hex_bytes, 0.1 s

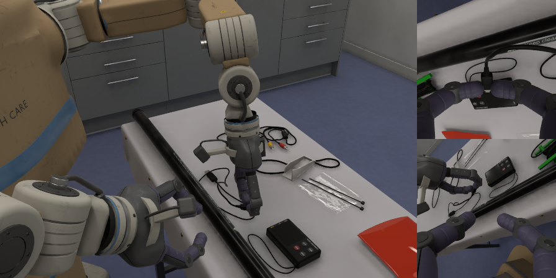R -24 389 381, 53 61 60, 15 62 -77, 24, tips 0 -21 146, 0 20 147. L 66 499 521, 10 96 -25, -19 26 95, 6, tips 0 12 129, 0 -10 130. Camera 598, -1 55 84, 100 2 0

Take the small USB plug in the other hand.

82183485A8007E38ECCFA80080080080080080084975380B82C832732FFF800800800800800800
